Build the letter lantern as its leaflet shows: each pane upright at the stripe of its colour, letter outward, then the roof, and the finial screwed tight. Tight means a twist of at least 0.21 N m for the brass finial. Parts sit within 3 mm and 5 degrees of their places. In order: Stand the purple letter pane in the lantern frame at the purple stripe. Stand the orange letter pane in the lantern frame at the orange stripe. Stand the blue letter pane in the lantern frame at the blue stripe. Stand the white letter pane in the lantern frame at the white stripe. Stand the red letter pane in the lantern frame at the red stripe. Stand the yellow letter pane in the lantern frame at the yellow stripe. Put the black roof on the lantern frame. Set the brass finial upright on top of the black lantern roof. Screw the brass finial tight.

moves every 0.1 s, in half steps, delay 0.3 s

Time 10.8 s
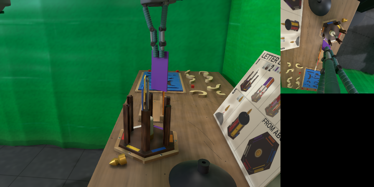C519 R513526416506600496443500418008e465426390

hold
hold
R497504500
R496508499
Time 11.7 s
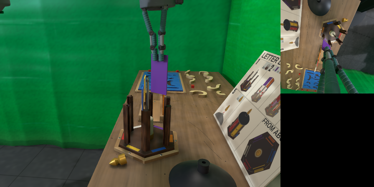C519 R513528416506600496442500418008e465426391

R500576500
R500584500
R500582500
R499570501
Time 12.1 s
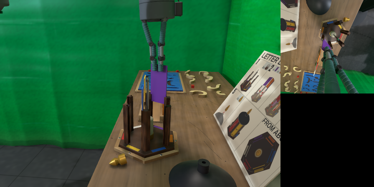C519 R513538416505600496443500418008e468431393

R499554501
R499536501
R499520501
R499508501
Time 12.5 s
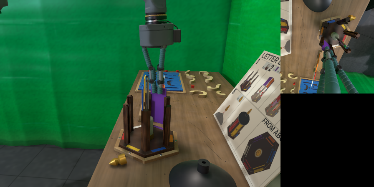C519 R513555416505600496442500418008e473440396

hold
hold
R499504501500498500510
R499504501500498500507
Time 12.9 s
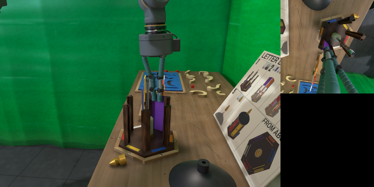C519 R513560416506600496442500418008e475444397

hold
hold
R501492499
R501480499
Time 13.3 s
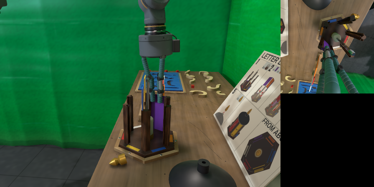C519 R512561416506600496443500418018e475444397

R501458501500504500500
R500434506500506500500
R504432522500524500500
R510456546500552503500
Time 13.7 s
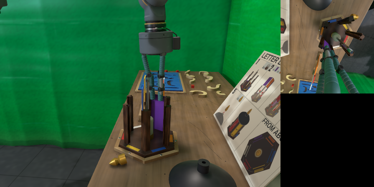C519 R513558416506600496443500418016e474443397

R515484564502572504500
R516502573504580504500
R514508569506576502500
R512508562506568500500
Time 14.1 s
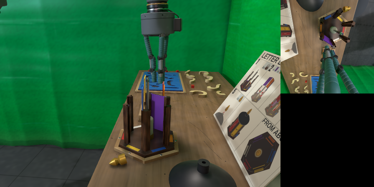C519 R514546423504600496423500437016e471438397

R510506552506556500500
R508506542506544500500
R509504529504534498500
R505502518501522499500
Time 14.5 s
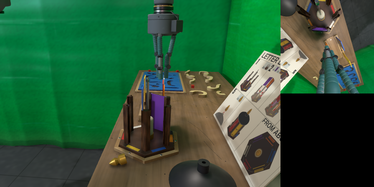C519 R517547438500600498401500487016e475449404

R503500511501510499500
R500500506
hold
R500500500
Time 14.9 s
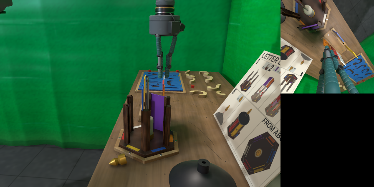C519 R518548443500600499400500509016e476455407

hold
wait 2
R500510503500500500516
R502522507
R506540511500498500500
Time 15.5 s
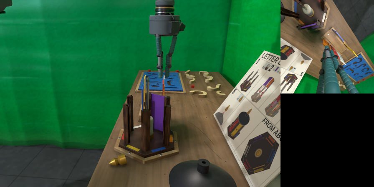C519 R518548444500600500400500510016e476455407

R508550515
R506552511
R503544505
R501532501
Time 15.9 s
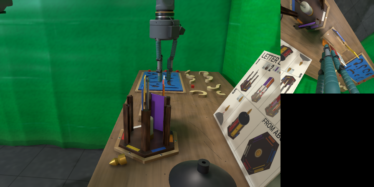C519 R519553445500600500400500509029e477459408

R500520500
hold
hold
hold
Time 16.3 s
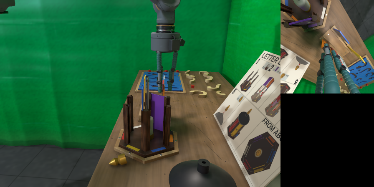C519 R519562446500600500400500509032e479467409

R500500500
R500500500500500500468
hold
hold
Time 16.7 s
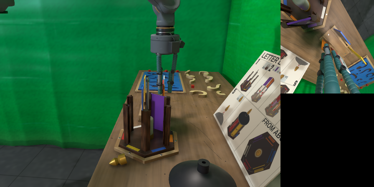C519 R519563446500600500400500509032e479468409

hold
hold
hold
hold
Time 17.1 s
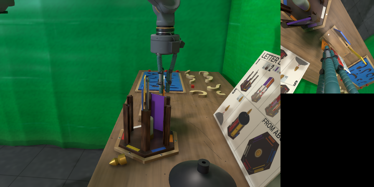C519 R519563446500600500400500509011e479468409

hold
R500498500
R500484500
R500464500
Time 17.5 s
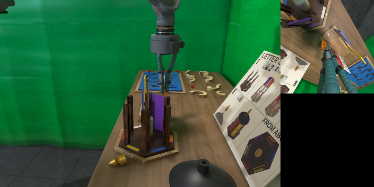C519 R519563446500600500400500509009e479468409

R500432500
R500404500
R499388499
R500384497499496501500
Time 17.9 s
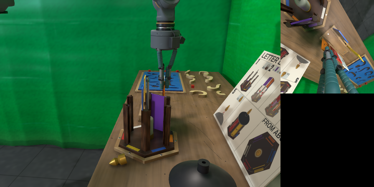C519 R519558446500600500400500509008e478465409

R499390492499482501500
R500406482499466501500
R500440470499442501500
R500474460497418503500
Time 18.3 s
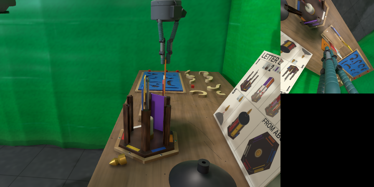C519 R520533446501600501400501506008e476452407

R499494456497410503500
R502500456499410501500
R502500456501410501500
R500500455501408501500
